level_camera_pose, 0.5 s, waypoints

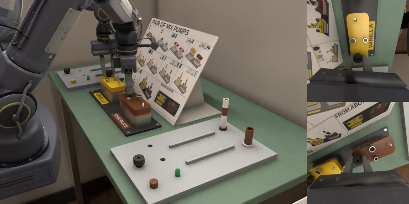R -85 366 890, 0 100 0, 14 0 -99, 27. L -177 366 1067, 0 100 -1, -94 0 -33, 25. Base. Camera 439, 0 42 91, 100 1 0
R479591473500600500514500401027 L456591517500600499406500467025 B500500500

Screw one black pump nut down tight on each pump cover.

R479592473500600500422500437000 L456592517500600500419500559000
